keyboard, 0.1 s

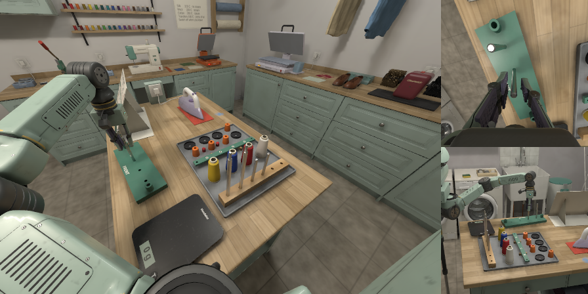R -372 357 451, 0 100 0, 95 0 32, 26. Base. Head -24 40. Camera 1357, 0 64 77, 100 0 0

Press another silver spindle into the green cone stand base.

> r24 z3
